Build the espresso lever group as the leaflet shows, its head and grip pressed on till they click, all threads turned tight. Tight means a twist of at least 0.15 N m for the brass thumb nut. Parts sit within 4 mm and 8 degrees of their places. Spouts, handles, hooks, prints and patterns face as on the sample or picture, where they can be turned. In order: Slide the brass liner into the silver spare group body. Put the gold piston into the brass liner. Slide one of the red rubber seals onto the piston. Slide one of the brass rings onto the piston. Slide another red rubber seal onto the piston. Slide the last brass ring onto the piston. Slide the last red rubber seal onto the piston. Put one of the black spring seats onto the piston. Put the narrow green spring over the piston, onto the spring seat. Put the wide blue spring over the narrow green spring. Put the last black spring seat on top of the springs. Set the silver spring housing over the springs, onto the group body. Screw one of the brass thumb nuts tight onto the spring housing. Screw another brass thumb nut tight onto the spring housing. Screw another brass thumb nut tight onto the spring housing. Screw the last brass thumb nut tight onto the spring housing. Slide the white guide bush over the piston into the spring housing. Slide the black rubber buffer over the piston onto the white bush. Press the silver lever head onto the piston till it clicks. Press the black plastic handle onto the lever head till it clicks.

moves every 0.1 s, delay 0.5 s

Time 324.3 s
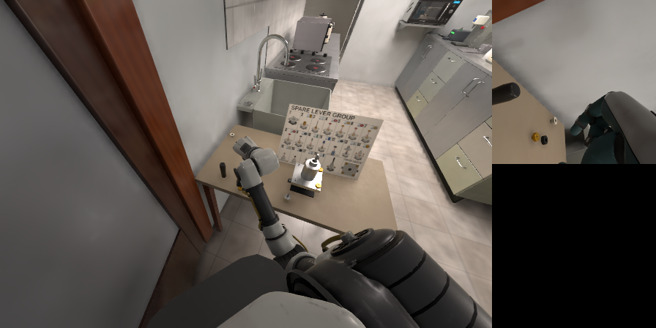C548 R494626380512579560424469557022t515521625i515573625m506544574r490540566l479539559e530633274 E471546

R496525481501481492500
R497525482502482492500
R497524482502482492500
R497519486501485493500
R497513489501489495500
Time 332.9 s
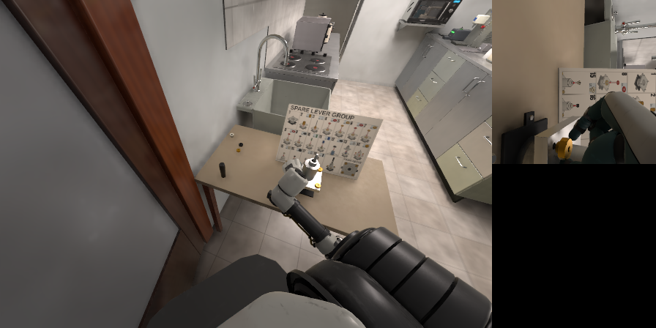C548 R551644365563574523468497595015t511525625i515565625m506545563r490542556l478542551e568625265 E471546

R506501522i500492499m500500503r500500502
R477498511m500500503r500500502l501499502
R461497494i500499500r500500502l500500502
R470497480m500500502r500500502
R493497477t504510499r500500502l500500501
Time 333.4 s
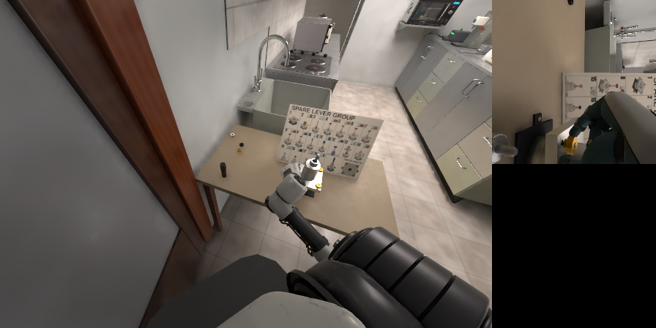C548 R552643360562574525467496594013t515529624i515572626m506543568r490541561l478541555e573624261 E471546

R522500488t501503500m500501501
R536500505m500501501r500499501
R525499519m500501501r500499501
R506500522t500499500i500492499m500501501
R477498510
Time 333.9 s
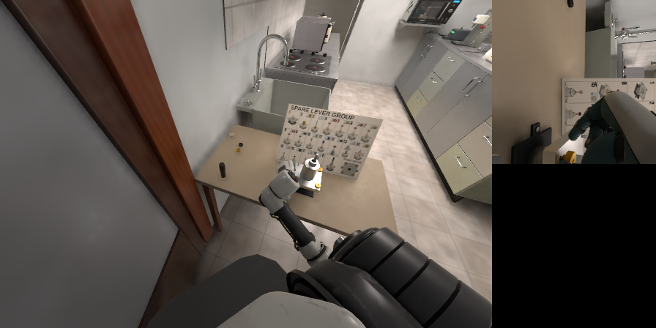C548 R545643362563574524468496595012t514526624i515565625m506542572r490541564l478539559e558630262 E471546

R462498494i500499500
R471498481t502505499
R493497477t503509499
R522500488t501503500
R536500505
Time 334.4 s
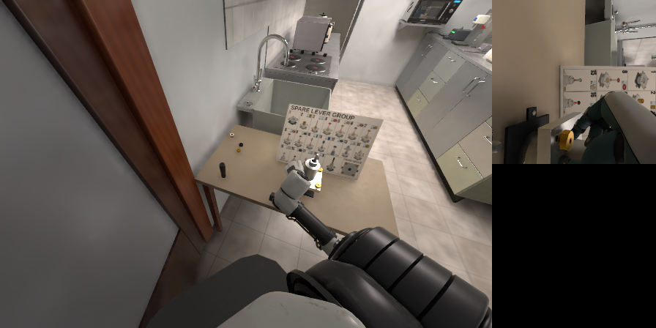C548 R553644364562574524468497595010t515529624i515566626m507543573r490540566l478539559e573622265 E471546

R525499519t500499500
R506500522i500492499
R477498511i500497499
R462498494
R470498480
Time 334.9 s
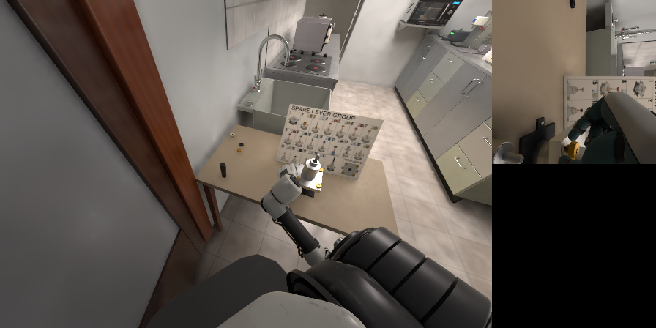C548 R548644359563574524468496595010t515529624i515565626m507543574r490540566l478539559e566627259 E471546

R492497477t504510499i500501500
R522499488t501503499
R537500505t500501500
R525499519
R506501522i499492499
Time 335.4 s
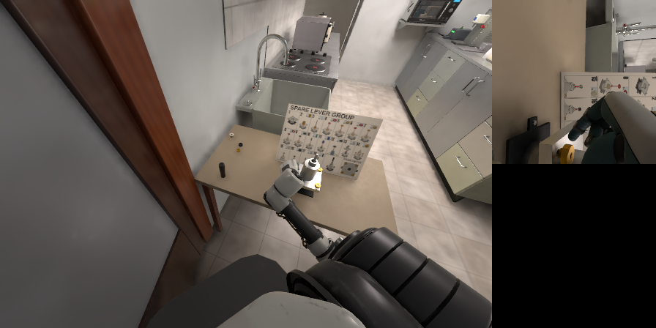C548 R547644364563574523468497595018t512521625i515564625m507544574r490540566l478539559e562628263 E471546

R477498511
R462497494i500499500
R470497480
R493497477t504509498
R522500488t501503499
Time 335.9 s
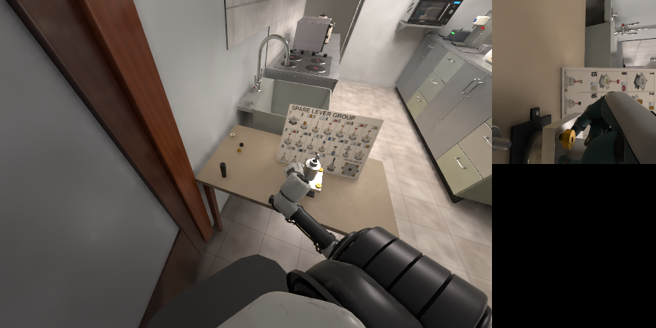C548 R554644362563574524468497595012t515529624i515568626m507544574r490540566l478539559e576621263 E471546

R536500505
R525499519t500499501
R506500522i499492499
R477498511
R462498494i500499500
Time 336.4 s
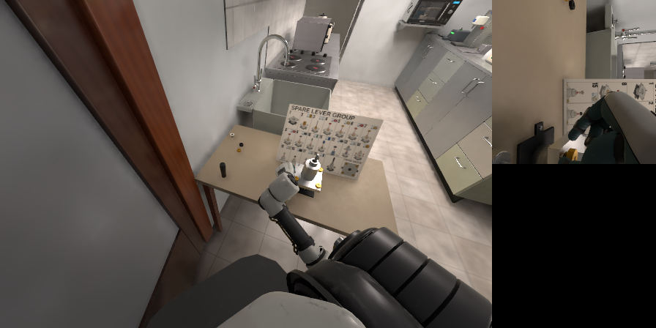C548 R546644359563574524468497595011t515528624i515565625m507544574r490540566l478539559e560630259 E471546

R471498481t502505499
R493498478t503509498
R522500488t501503499
R536499504
R525498519t500499501
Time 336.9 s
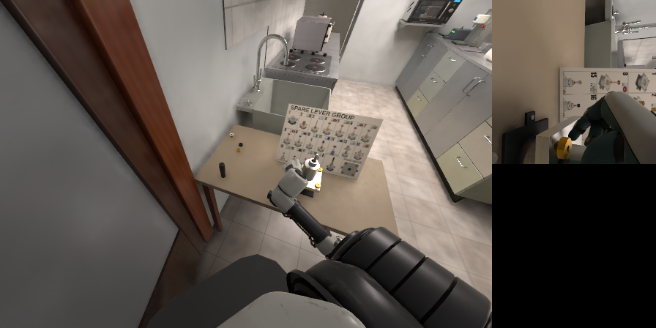C548 R551644365563574523468497595015t513524625i515565625m507544574r490540566l478539559e568625265 E471546

R506500522t500499500
R477499511
R462498494
R470497480
R492497477t504510499
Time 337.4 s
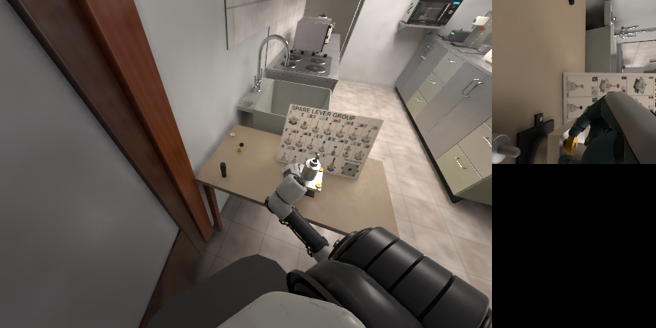C548 R552644360562574525467496594013t515530624i516572627m507544574r490540566l478539559e572624261 E471546

R522500489t501503500
R537500503
R529498508
hold
Ri500494499
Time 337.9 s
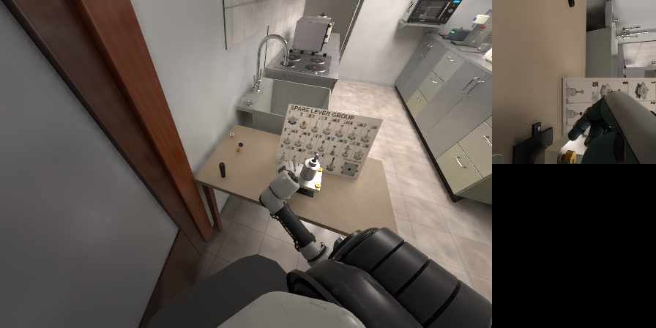C548 R545644362563574524468496595013t514526624i515565626m507544574r490540566l478539559e558630261 E471546

R497498498t500499500i500498499
Ri500497499
R497499504
R494499513
R483499513i500497500
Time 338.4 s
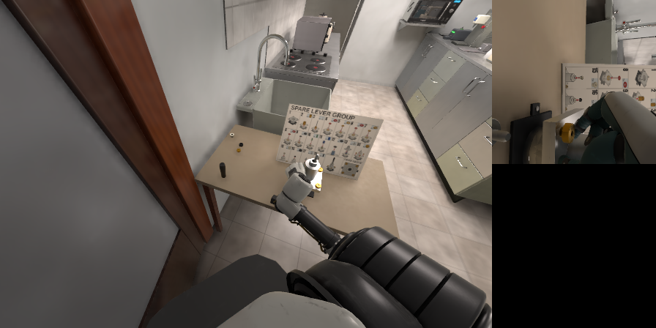C548 R555644361562574524468497595011t515529624i515566626m507544574r490540566l478539559e578620262 E471546

R467499502i500500501
R466499488i500501500
R481497482t503506499
R507498487
R531499500t500501500
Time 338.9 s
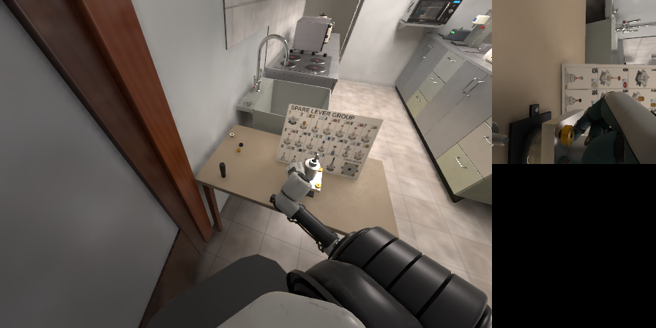C548 R554644363563574524468497595010t515528624i515564625m507544574r490540566l478539559e575621264 E471546

R533499512
R518499518
R494500512
R468498499
R465498487
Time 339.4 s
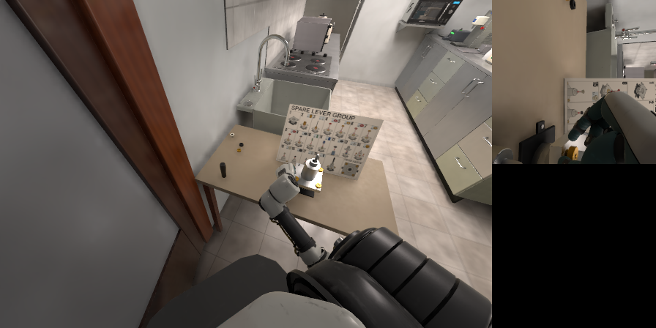C548 R547644359563574524468497595010t515529624i515564625m507544574r490540566l478539559e562629259 E471546

R478497482t504505499
R499498486
R512500496
R516500501
R515499499
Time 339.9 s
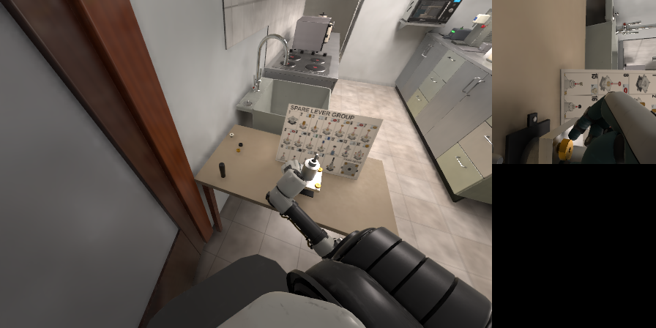C548 R549645364563574523468497595015t511524625i515565625m507544574r490540566l478539559e565627263 E471546

R511498497500500500500
Ri499497500
Ri499494500
hold
Ri499492499
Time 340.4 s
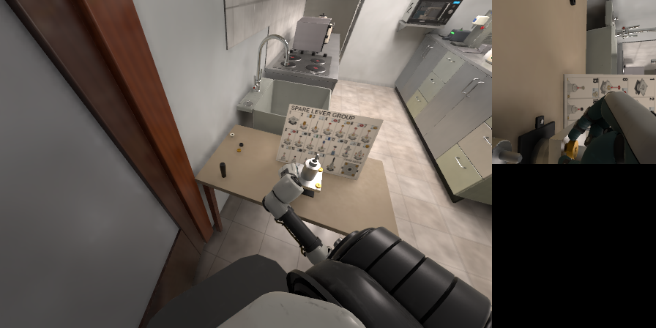C548 R548644360562574524468496595011t515529624i515565625m507544574r490540566l478539559e565627260 E471546

R504500498500500499500t500496500i499494498
R503500502500492499500
R502500506500483499500i499493498
R503499505500478499500
R502499501500477500500i499496499
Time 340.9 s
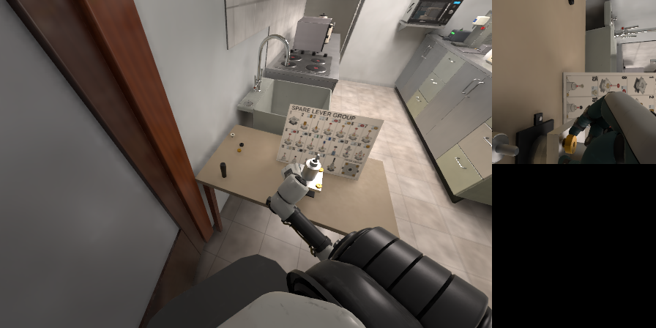C548 R551644359561575525467496594013t515529624i516571627m507544574r490540566l478539559e572624260 E471546

R499499498500483500500i499498499
Ri499499500
Ri499499500
Ri499500500
Ri500502500
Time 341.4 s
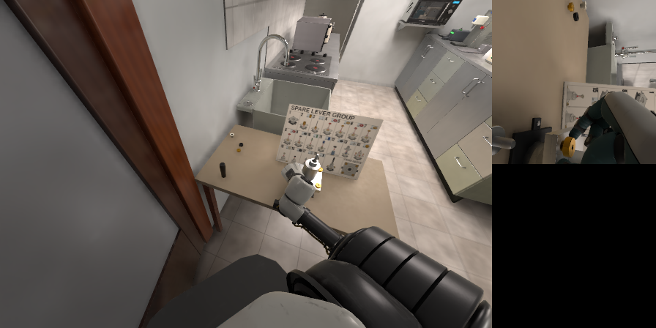C548 R551644362556574536450496586014t515525624i515566625m507544574r490540566l478539559e584615261 E471546

hold
Rt500503500i500498500
Rt500504500
Rt500504500i500497500
Rt500504500i500497500
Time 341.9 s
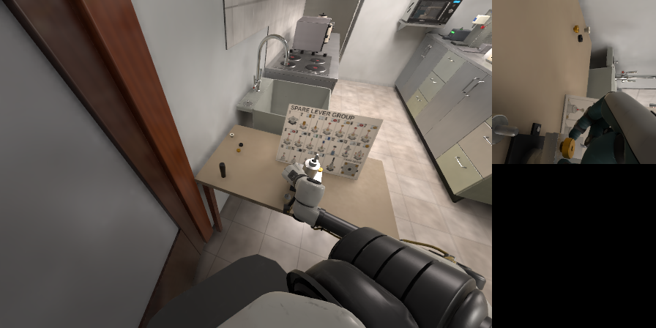C548 R550644362550574544437496578014t515525624i515565625m507544574r490540566l478539559e596602265 E471546

Rt500503500i500501500
R498498501500505500500i500497499
R498499501500512500500t501519494i503481494m500500498r500500498l501501498
R497499502500516500500t504533485i507466484m500500497r500500497
R497499501500517499500t505540479i508461479m500500497l501500497
R497499501500517499500m500500497r500500497l500500498
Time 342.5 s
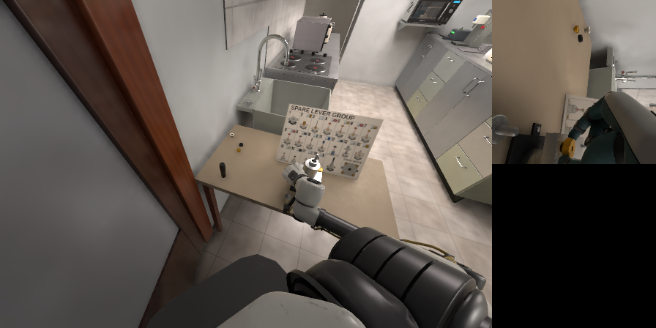C548 R550644362550574544438496578010t515529624i515565625m507544574r490540566l478539559e596602265 E471546

R498498501500518500500t507540479i508462479m500500497r500500497l500500498
R498498501499518500500m500500497l501500498
R498498501499518500500t509540479m500500497r500500497l501501498
R498498501500517499500
R499498501500517499500t510540478m500500497r500501497l500500498
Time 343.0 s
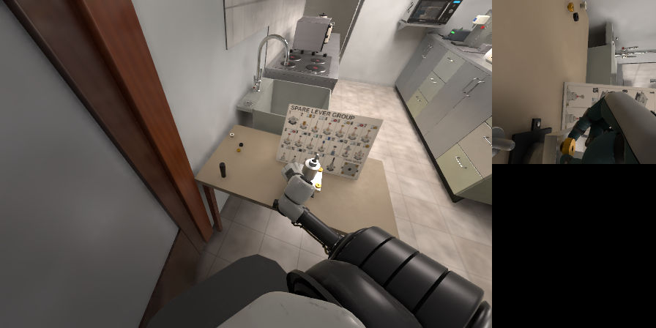C548 R550644362559574532456496590006t513532624i516562624m507544571r490540563l479539557e581618261 E471546

R499498501500518499500m500500497l500500498
R499498500500518500500
R499498500500518500500m500501498r499501499l500501499
R499498500500518500500
R499498500499519499500
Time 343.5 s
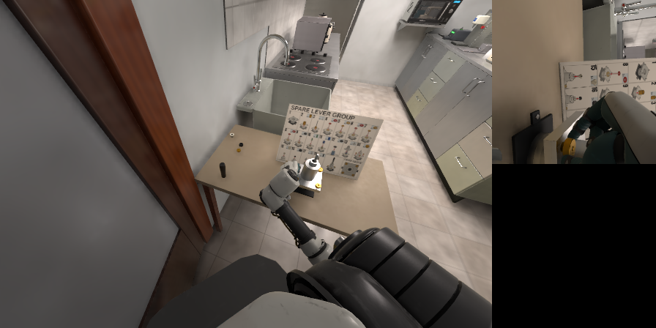C548 R550644362565575514484496599006t512532624i516562624m507544567r490540559l479540554e560629264 E471546

R499498500499519499500t512540478r500501499l500501499
R500498500499519499500
R500498499500518500500
R501498499500518500500
R503499499500519500500t508537480r500501499
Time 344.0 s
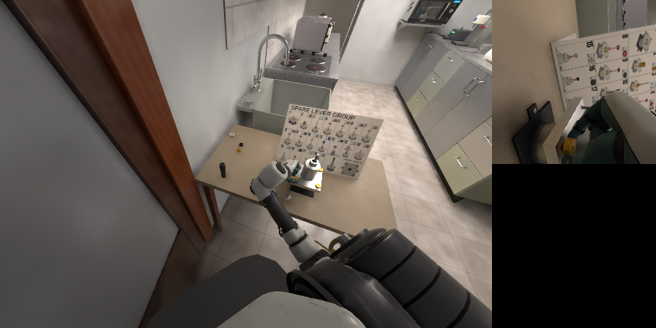C548 R550645362566575495513496599007t511532624i516562625m507545563r490541557l478541552e547632271 E471546

R503499498499519499500
R504499498499518499500
R504499497499513499500
hold
R504498494500503500500
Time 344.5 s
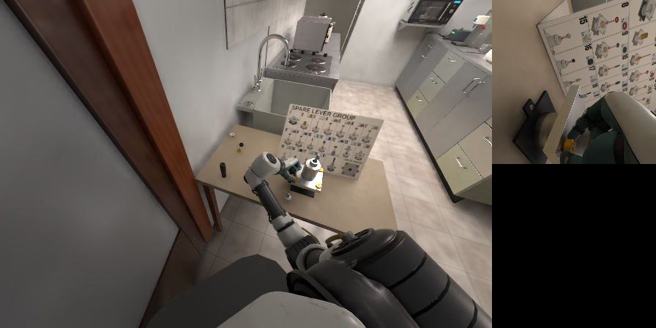C548 R550644362562575475541496591004t515534623i516562625m507545563r490542556l478542551e539631280 E471546

hold
R504499494
R503499494499497499500t506524490i503476490
R503499493499486499500t500504499i500496499
R503500492500476499500t495493501i500502500
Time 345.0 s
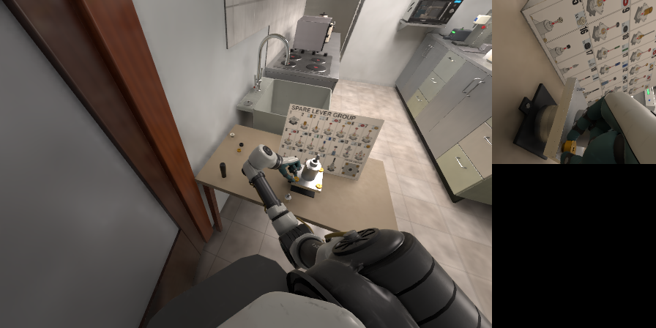C548 R550644362556575464558497582004t515534623i517561624m507545563r490543556l478542551e535628288 E471546

R503500491500470499500t495491501i500504500
R504500493500468499500t495491501i500503500
R504500494500468499500i501501500
R502499496500468500500
R501499496500468500500
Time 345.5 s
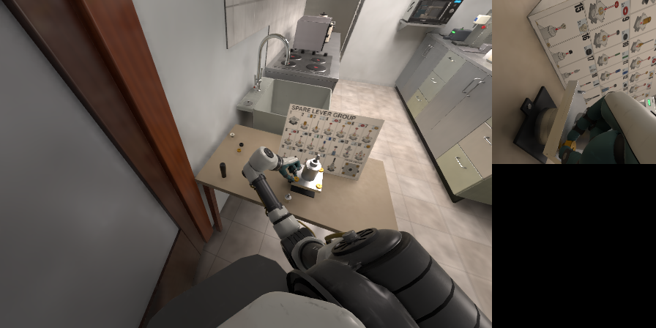C548 R550644362559575470548497588001t519538622i516563625m507545563r490543556l478542551e536629285 E471546

R501499496501467500500i500499499
R501499496501468500500
R500498496500470500500t500499500m500500501r500500501
R500498497500473500500
R500498498500476501500
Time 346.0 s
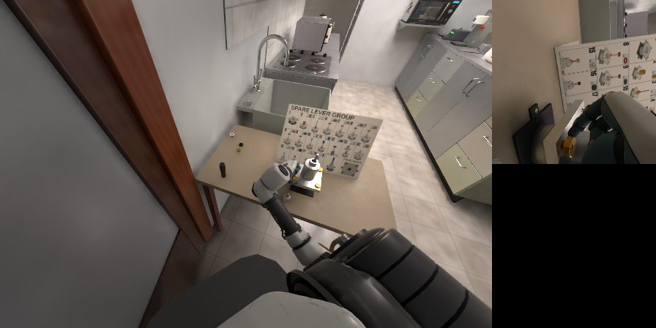C548 R550644362567574505497497600012t515529623i517567625m507545563r490543555l478542551e550632269 E471546

R499499498500481501500
hold
Rt500498501i499500501m500499504r500500503l500499501
Rm500499507r500498506l501498505
Ri498501501m500499507r500499504l500498504
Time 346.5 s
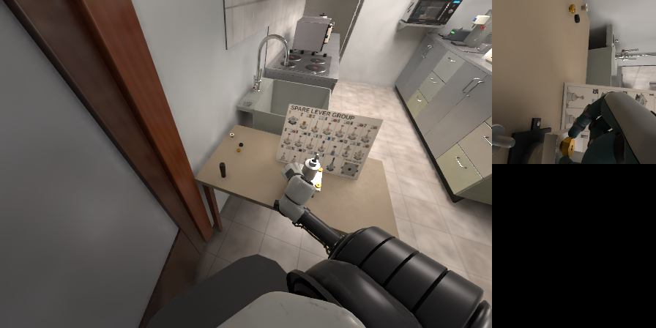C548 R550644362556574537448496585013t515528623i517567624m507545564r490543556l478542551e581617261 E471546

Rt501504501i499498501m499500507r500498507l501498507
Ri499497500
Rt501505500i500495500
Rt500501500i500494500
Rt501509498i501493498
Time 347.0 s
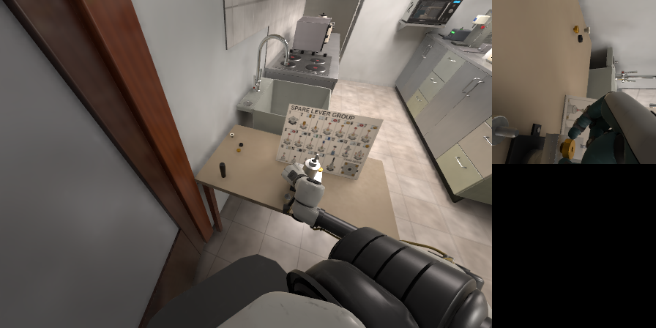C548 R550644362550574544438496578014t514526624i516567625m507544569r490542560l478540554e596603264 E471546

R499499501500506500500t503525491i504478491m500500497r500500498l500501498
R499499501500513500500t505540481i507465481r500500497l501500497
R497499501499517500500t505543477i507461477m500500497l501500497
R497499502499517499500m500500497r500500497l501500497
R498499502500518499500t506541478m500500497r500500497
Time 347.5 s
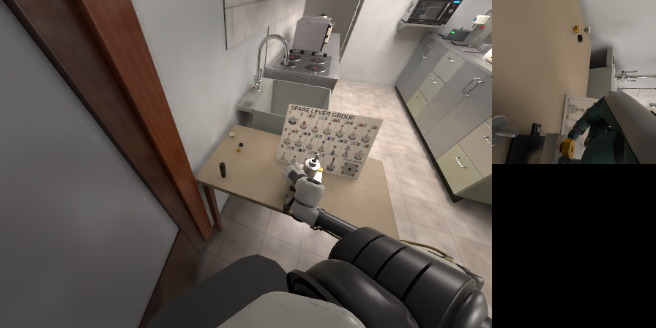C548 R550644362550574544438496578010t515528625i515564626m506544574r490540566l479539559e596603265 E471546

R499499502500518499500t506536483i505468484m500500497r500500497l500500498
R500499502500518499500t507535484i505470486m500500497r500500497l500500498
R500498501500517499500t509539480i506467483m500500497l500500498
R501498501500517499500t510543477i506464480m500500497r500501497l500501498
R502498501500518499500m500500497
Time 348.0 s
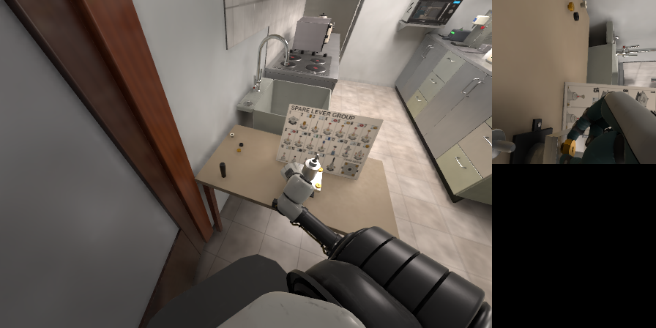C548 R550644362559575531457497590006t514531624i517561624m506544570r490540562l479539556e580619261 E471546

R502498500500519499500t512543476m500500497l500501499
R502498500500519499500i506466481m500501498r499501499l500501499
R502498500500518499500
R503498499500519499500
R503498499499519499500t515544475i505468482r500501499l500501499
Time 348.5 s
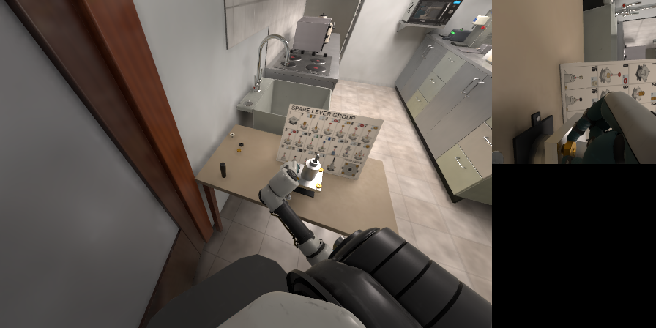C548 R550645362565575513484497599006t511531624i517560624m506544566r491541558l479540552e560629264 E471546

R504498499499519499500
R504498498499519499500
R504498498499519499500t516545475i505468483r500501499
R506498498499519499500t504536481i506465480
R507499498500520499500t502533481i506463478
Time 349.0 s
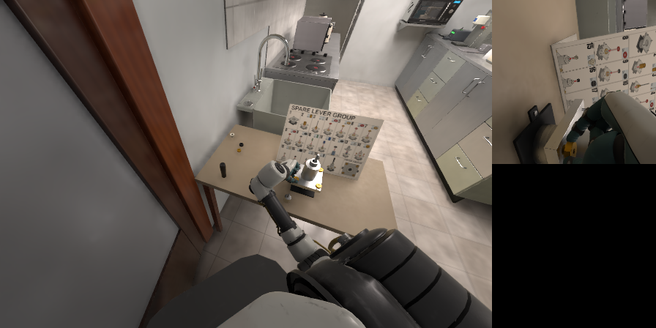C548 R549645362566575494514496599006t509531624i517559623m506545563r490542557l478541551e547632271 E471546

R508499497500519498500
R508498495500518498500
R507498494499512498500
hold
hold
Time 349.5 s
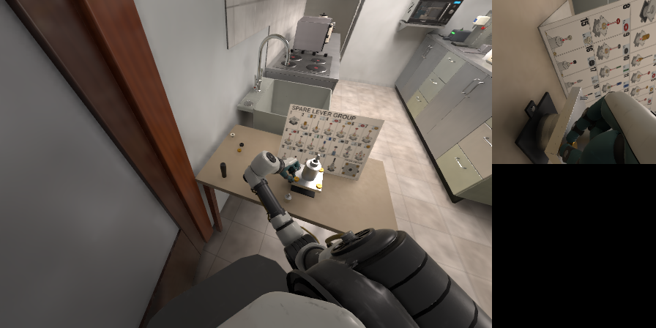C548 R549644363561575474542497591000t519541622i517559624m506545563r490543556l478542550e539631281 E471546

hold
R507499490500490499500t502530483i504468482r500500501l500500501
R507499489500478499500t499514494i501483493m500499504r500499504
R507499489499471499500t497493501i499503500m500498508r500498508l501498505
R508500490499470498500t495484503i498509501m500500507r500498505l501497508
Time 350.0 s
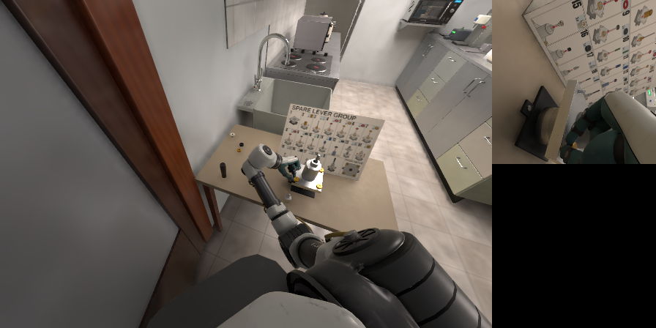C548 R549644363555575464557497582000t518540622i518558624m506545563r490543556l478542550e535628287 E471546

R508500492500469498500t494481503i497510501m500500504
R506500493500469498500t492480503i497508501m500500502r500500502
R503500496501467500500t496491501i498505500m500500502r500500502
R500498497501468500500t500500501i500501500m500500502r500500502
R500498497500468500500t501504500i500498500m500500502r500500502
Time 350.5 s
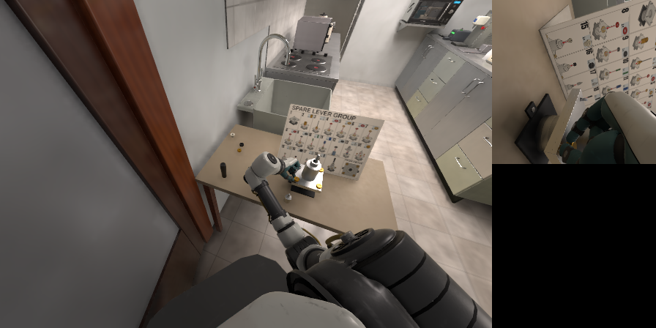C548 R549644362563575482531497595000t520540622i517561624m506543569r490541561l478540554e540631280 E471546

R500498497500469500500m500500502
R500499497500472500500i500498500
R500499497500475500500t501501500r500500501
R500499498500479501500
R499498499500487501500
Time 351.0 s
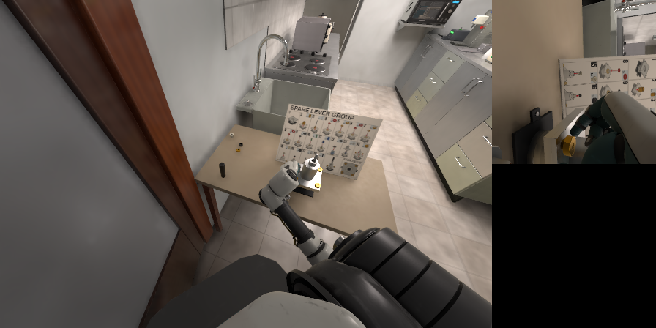C548 R550644362565574518478496597020t514522625i515571625m506544573r490541564l479539559e559629265 E471546

R498499499i500499500
hold
R498499500
hold
hold
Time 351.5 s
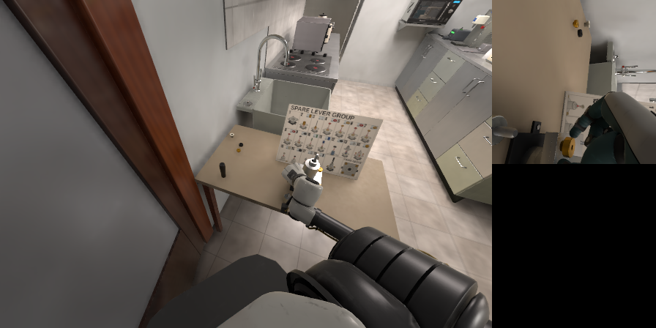C548 R550644362551574543439496579016t515525625i515569626m506544574r490540566l479539559e592607263 E471546

Rt500506500i500494500
hold
Rt500506500i501494500
R499499500500502500500t500501499i500497499
R498499501500507500500t501517494i503482494m500500499r500500499l500500499
R498499501500513500500t503532486i506468485m500500497r500500497l501500498
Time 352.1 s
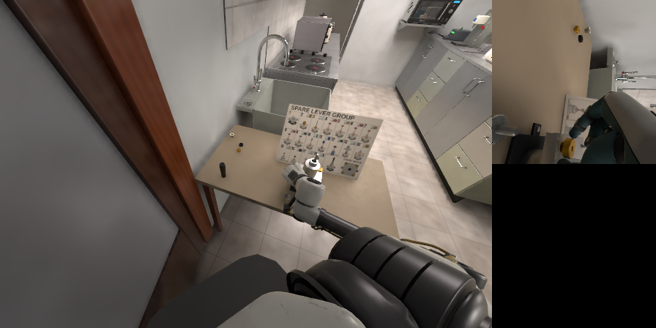C548 R550644362550574544437496578016t515525625i515569626m506544574r490540566l479539559e596601265 E471546

R497499501500516500500t506542478i509459476l501500497
R497498501500517499500m500500497r500500497
R498498501499517499500i508461478m500500497r500500497l501500497
R498498501499518499500m500500497r500500497
R499498500500518500500t511543477m500500497r500500497l500500498
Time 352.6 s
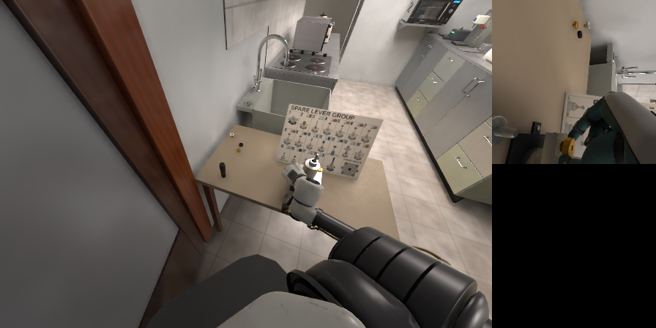C548 R550644362553574541442496581008t515531624i515563625m506544574r490540565l479539559e593605264 E471546

R499498500500518500500m500500497r500500497l500500498
R499498500500519499500
R501498501500519499500m500500497r500501498l500501498
R502499501500518499500
R502498500499518499500t511542477i507463479m500500497r499501498
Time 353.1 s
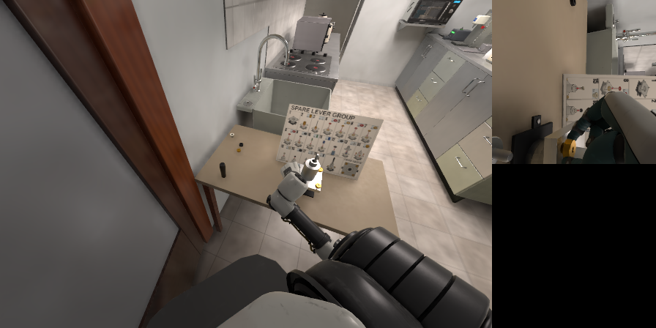C548 R550645362562575524467497594007t510530624i516561624m506544569r490540561l480539555e571624262 E471546

R502498500499518499500
R503498499500519499500t513542477i506464480m500501498r499501499l500501499
R503498499500519499500
R504498498499519499500t515543476i506466482r500502499
R504498498499519499500
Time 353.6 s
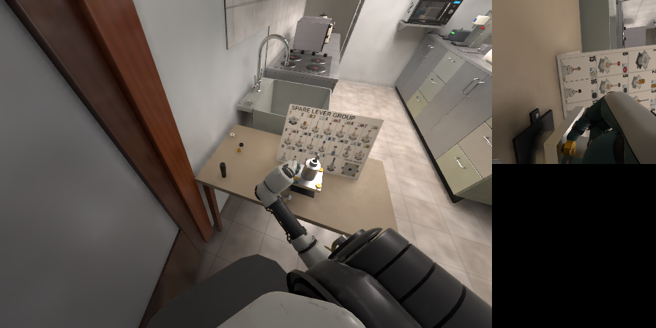C548 R550645362566575505496496600006t511531624i517560624m507544565r491541558l479540552e554631267 E471546

R505498498499519498500
R507499498500519498500t502534481i507462477l500501500
R508499497500519498500t501532482
R508499496500520499500
R508498494499519499500
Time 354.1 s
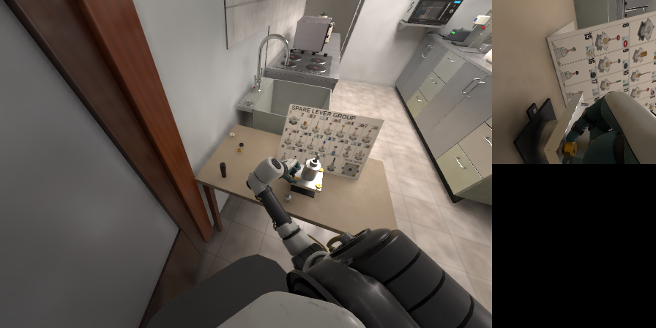C548 R549644362564576486525497597002t515535623i517559624m507545562r490543556l478541551e543632275 E471546

R508498493499513498500
hold
hold
hold
R508499490499490499500t502529484i505466481m500500501r500500501l500500501
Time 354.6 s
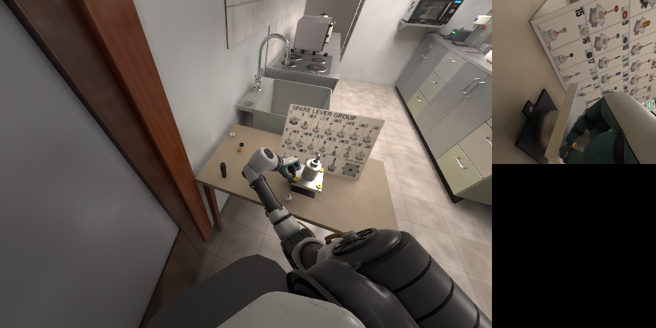C548 R549644363557576468552497585000t518540622i517558624m507545562r490543556l478542551e537629284 E471546

R507499489499478499500t499513494i501482492m500499505r500499502
R507500489499470498500t497493501i499502500m500499506r500499505l501498504
R508500490500469498500t495484503i498509501m500499506r500498505l501497507
R508500491500469498500t494482503i499510501l501498506
R507500493500468498500t492481503i498508501m500500502r500500502
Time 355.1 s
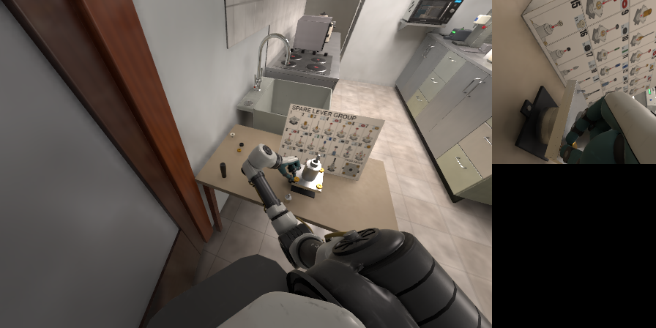C548 R549644363555575465557497582000t518540622i518558624m507545562r490543556l478542551e535628287 E471546

R504500496500467499500i499505500m500500502r500500502l500500502
R500498497501468500500t500499500i500501500m500500502r500500502
R499498497500468500500t501503500i500498500m500500502r500500502
R500498497500469500500t502504500m500500502r500500502
R501499497500472500500m500500502
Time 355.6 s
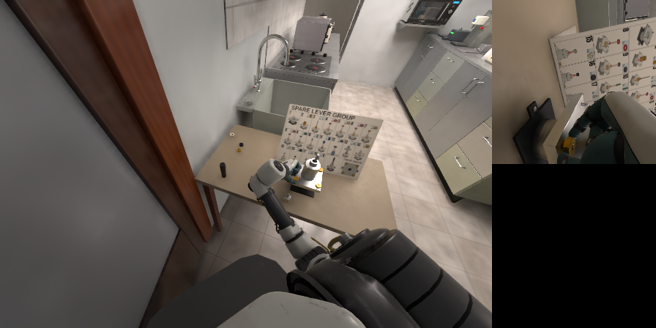C548 R550644362566575495511497599014t516527624i515569625m507544570r490541562l479539558e545632273 E471546

R501499497500475501500m499500502r500499501
R500499498500479501500r500499501
R498498499500487501500m500500501
hold
R497499500
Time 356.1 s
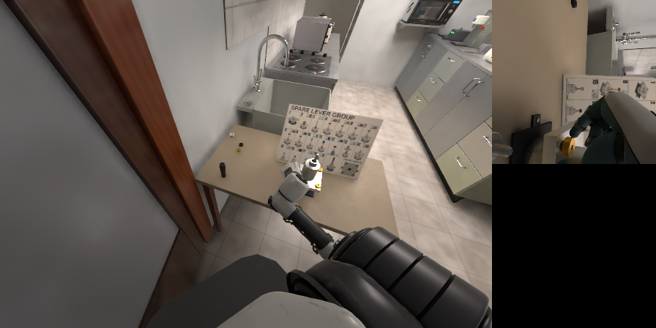C548 R551644362560574530458497591017t515524624i515569626m507543572r490541565l478539559e573623262 E471546

hold
hold
R499489502t500498500i500501500
R498479504t500496500i500503500
R494475508500499501500
